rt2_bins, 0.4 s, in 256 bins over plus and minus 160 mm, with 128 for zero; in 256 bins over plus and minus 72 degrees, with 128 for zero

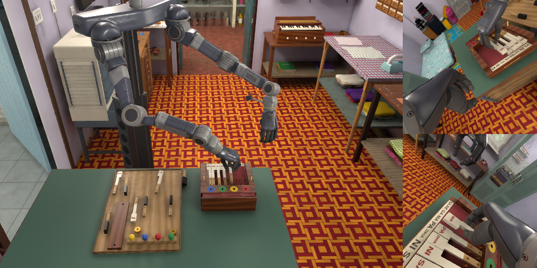R 630 -27 929, 7 4 -100, 70 71 7, 7, tips 15 36 124, 24 59 125, 6 58 126, -11 43 56, -22 42 51. L 647 199 990, -13 5 -99, -64 76 12, 20, tips 15 -29 124, 21 -64 125, 4 -64 126, -12 -65 122, -28 -67 109. Base. Camera 1282 -954 1890, -55 62 -56, 75 67 0

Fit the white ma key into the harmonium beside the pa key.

0 128 128 122 128 127 129 255 128 128 128 128 128 128 128 128 128 128 128 128 128 128 128 128 128 128 128 128 128 203 128 128 128 128 128 128 128 128 128 128 128 128 128 128 128 128 128 128
